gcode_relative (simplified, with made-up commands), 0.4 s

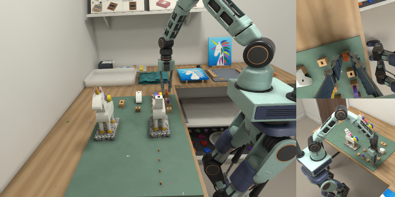R 383 -344 70, 0 0 -100, -100 -1 0, 25. Base. Camera 453 825 547, 3 -91 -42, -100 -2 -4

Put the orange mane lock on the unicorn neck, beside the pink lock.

G91 G1 X0.3 Y-0.1 Z-2.0
